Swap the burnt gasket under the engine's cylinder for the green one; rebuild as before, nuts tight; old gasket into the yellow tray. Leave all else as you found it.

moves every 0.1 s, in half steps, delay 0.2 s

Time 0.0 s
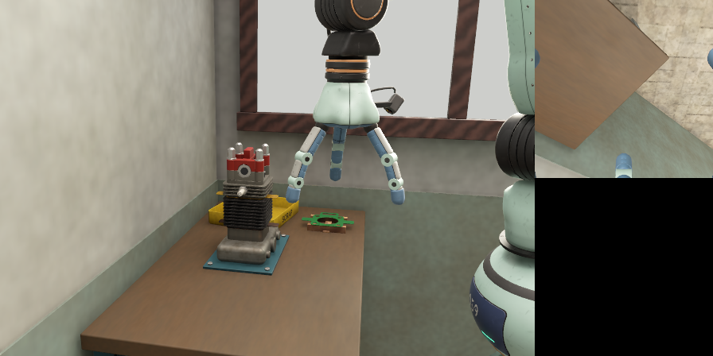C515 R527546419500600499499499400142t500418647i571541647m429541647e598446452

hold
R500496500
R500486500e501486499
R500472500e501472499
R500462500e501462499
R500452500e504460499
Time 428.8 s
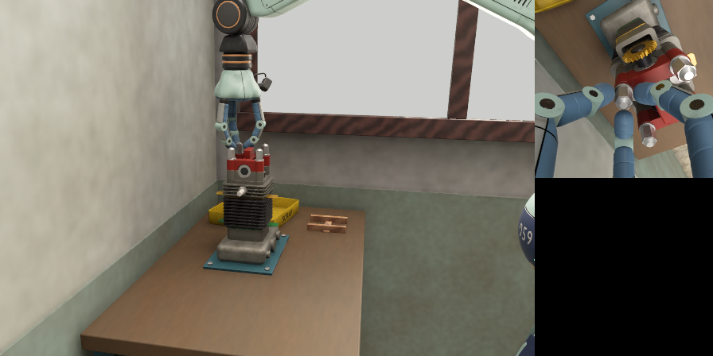C515 R484545499500600500535500406020t500482647i516509647m485509646e562456471

Rt500505500m504498500
Rt500500499i495497500m505497500
Rt500500499i499499499m505497499
Rm505497500
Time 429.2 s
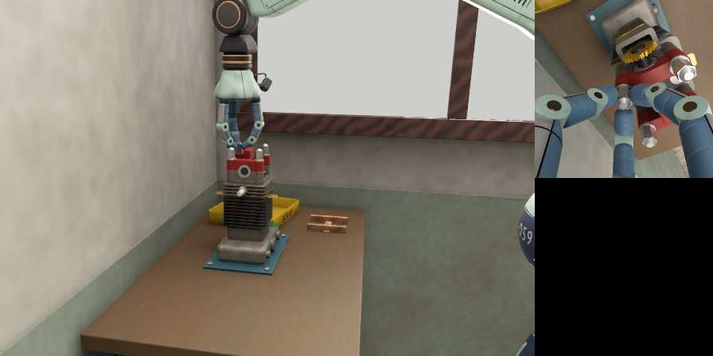C515 R484545499500600500535500406012t500486647i512507648m488507647e562456471

Rt500503499i495497497m503498498
Rt500508497i488494494m508496495
R500500500500502500500t500510495i485492492m511494492
R500500500500518500500m511494493
R500500500500540500500t500509496i487492493
R500498500501572501500
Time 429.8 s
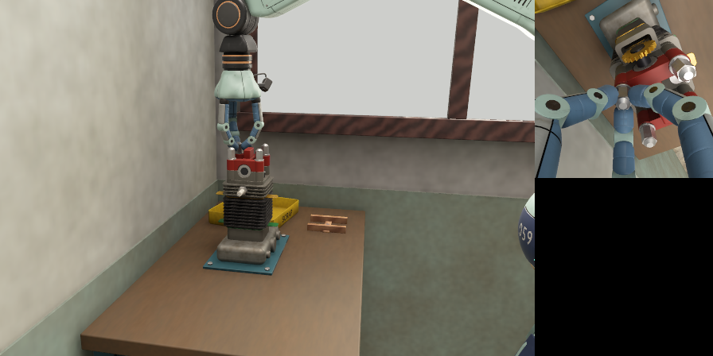C515 R484545499500600500533500406009t500486646i511506647m491505646e562456471

R500498500501598501500
R500500500501608501500i486492492m512494493
R500500500500610500500t500510495i486492491m513493492
R500500500500610500500t500511494i484491490m514492491
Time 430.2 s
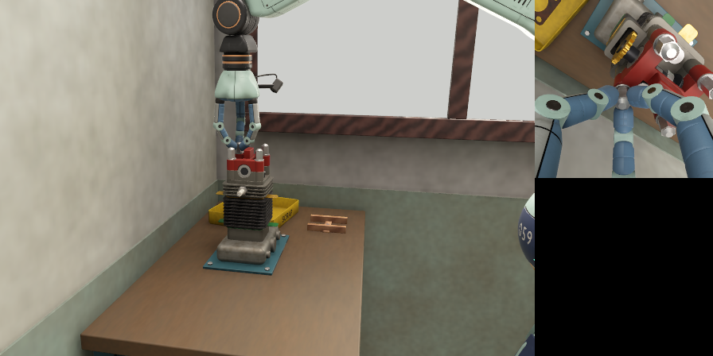C515 R484545499500600500474500404006t500487646i509505646m491505646e562456471

R500500500501610501500t500512494m516491490
R501500499501612501500
R501500499500610500500
R501500499500610500500
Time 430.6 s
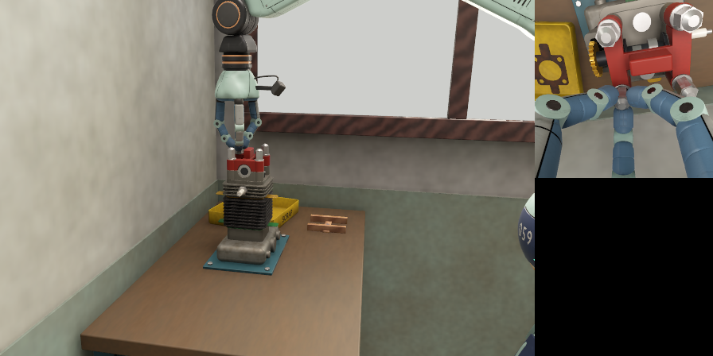C515 R484545499500600500411500455008t500486646i509506646m490505646e562456471

R501500499501610501500
R502500496501612501500
R502500496500612500500
R500500497500612500500
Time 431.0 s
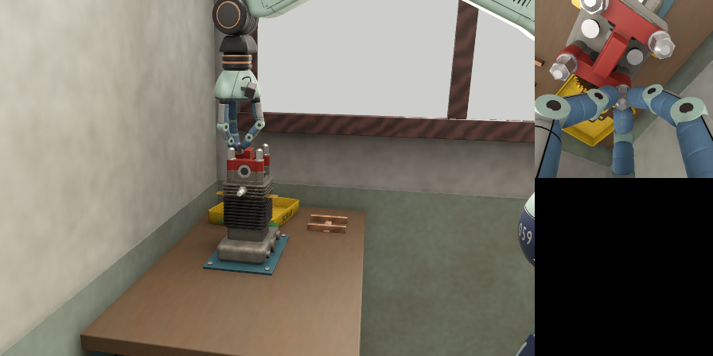C515 R484545500500600501407499536008t500487646i509506647m490505646e562456471

R500500497500610500500
R502500496501612501500
R499500496501612501500
R499500496500610500500
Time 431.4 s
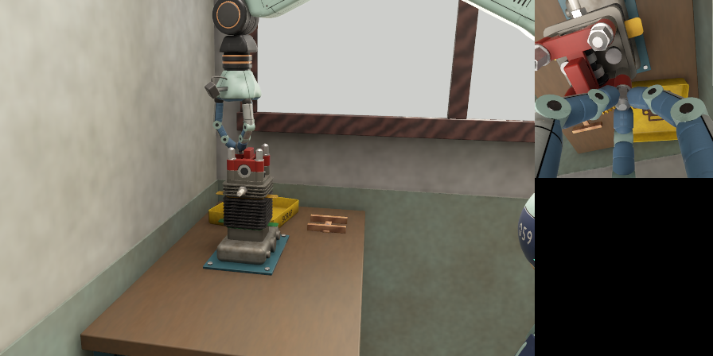C515 R484545500500600500466500594008t500487646i509506647m490506646e562456472

R499500496501610501500
R499500496501612501500
R499500496501610501500
R497500497501612501500
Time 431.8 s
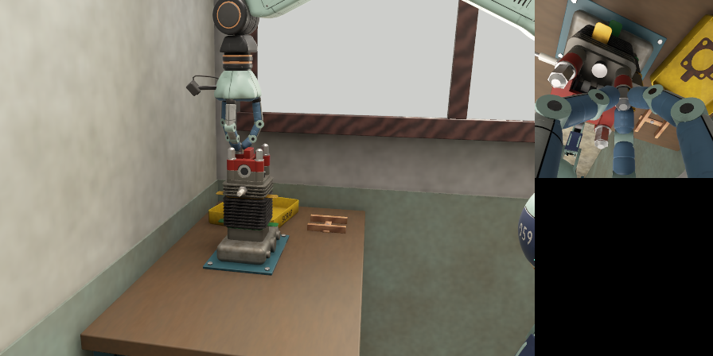C515 R484545500500600501548500588008t500487646i510507647m490506646e562456472

R497500497501612501500
R497500497501612501500
R497500497500604500500
R497500497500564500500
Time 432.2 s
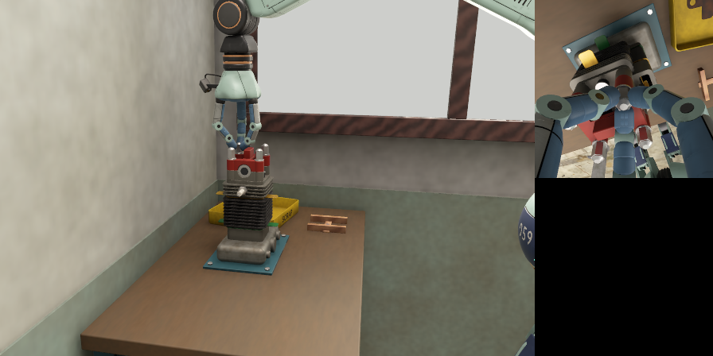C515 R484545500500600501597500523008t500487646i510507647m490506646e562456471

R497500497500522500500
hold
hold
Rt500508496i487491492m513492492
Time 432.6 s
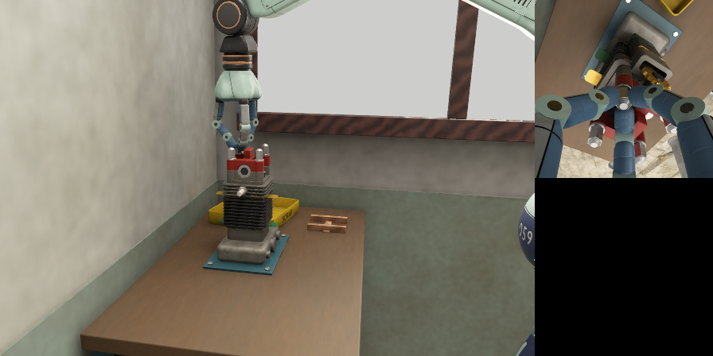C515 R484545499501600500599499483008t500487646i510506647m491506646e562456472

Rt500503499i495497498m504497498
Rt500499500i501501500m499500500
Rt500497500i502502500m497502500
Rt500496500i503502500m496502500
Rt500496500
Rt500499500i502501499
Ri501500499
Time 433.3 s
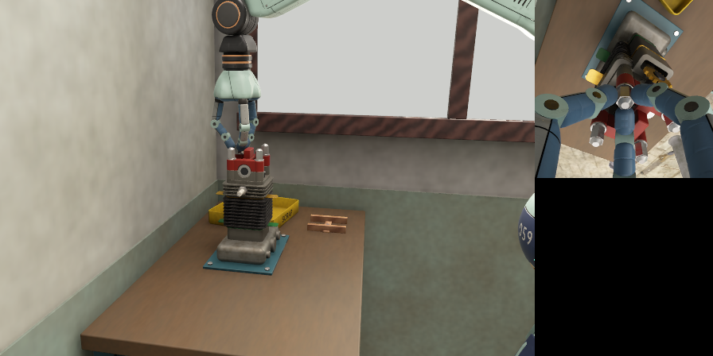C515 R484545499500600500599500484016t500484646i514509648m488508647e562456471

R501500501500498500500
R501498501500486500500i501500500m498501500
R500494500500470500500t500499500
R500492500500438500500
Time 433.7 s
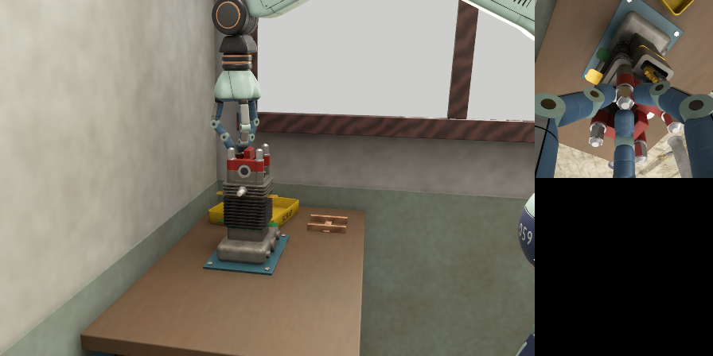C515 R484545499500600500599500488018t500483646i515509647m486509647e562456471

R500490500499408501500m499500500
R500492500497394500500
R500496500499396499500
R500500500500396500500
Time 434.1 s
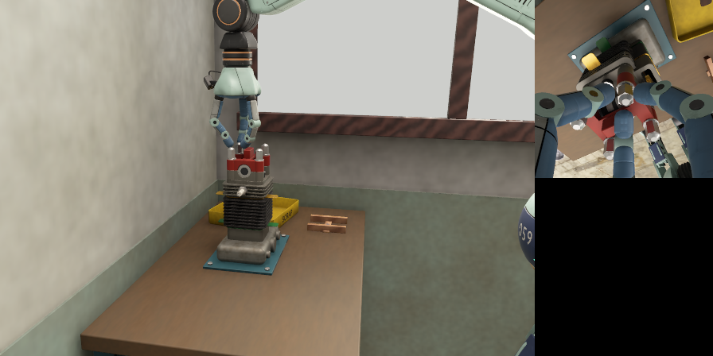C515 R484543499500600500588500548020t500482646i515509647m485509647e562455471

R500500500500394500500
R500500500499394499500
R500500500499392499500
R500500500499392499500
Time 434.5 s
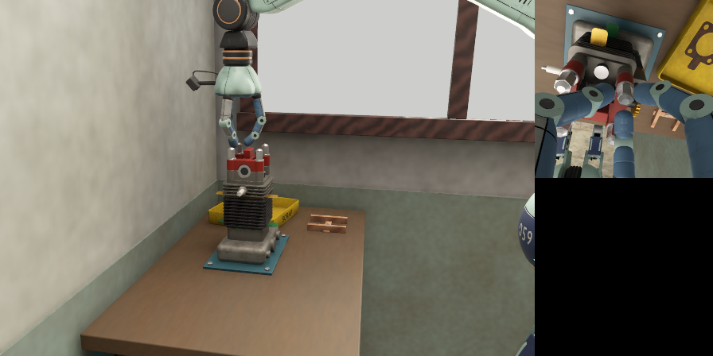C515 R484543499500600500526500597020t500482646i515509647m485509647e562455471

R500500500499392499500
R500502500499392499500
R500500500497392500500
R500500500497392500500
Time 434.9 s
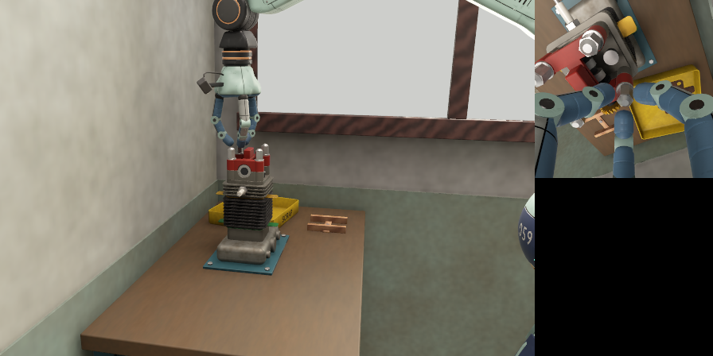C515 R484543499500600500448500585020t500482646i515509647m485509647e562455471

R500500500500394500500
R500500500500394500500
R500500500499394499500
R500502500499392499500
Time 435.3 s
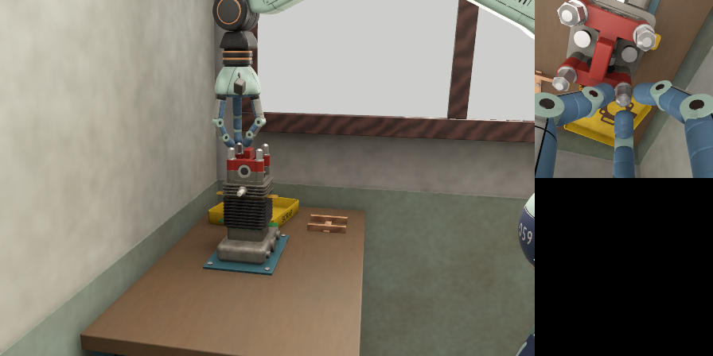C515 R484543499500600500402500521020t500482646i515509647m485509647e562455471

R500506500499394499500
R500508500499394499500
R500510500500400500500
R500506500500440500500
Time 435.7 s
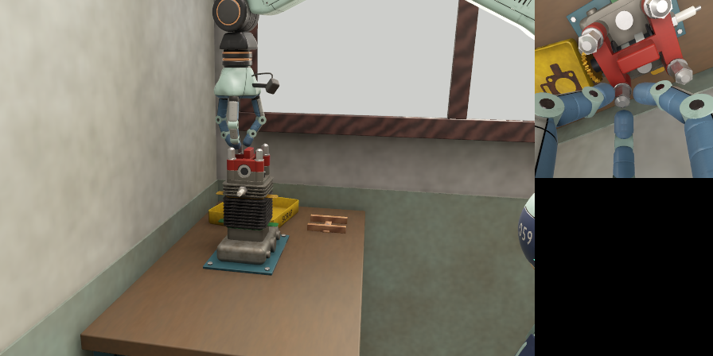C515 R484544499500600500418500443020t500482646i515509647m485509647e562456471

R500502500500478500500
hold
hold
Rt500504500i495497500m504497500
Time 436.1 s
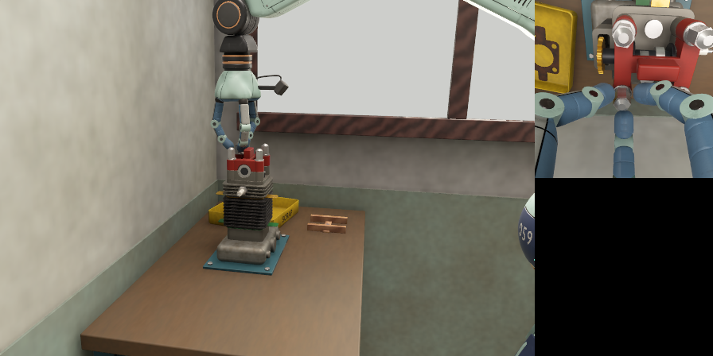C515 R484545499500600500436500423020t500482646i515509647m485509647e562456471

hold
Rt500504501m505497500
Rt500499500i495497499m505497499
Rt500499500i495497500m501500500
Rt500505498i495497497m505497497
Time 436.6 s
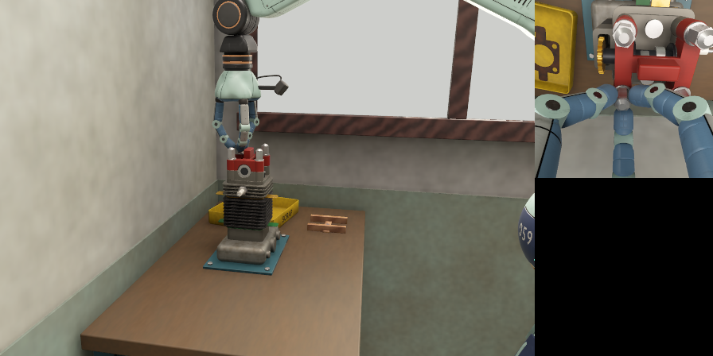C515 R484545499500600500436500423012t500484647i511506647m488506647e562456471

Rt500514494i485491490m515492491
Rt500518492i481489486m520489487
R500500500500502500500t500516492
R499500499500518500500
R499500499500538500500
R500500500500568500500
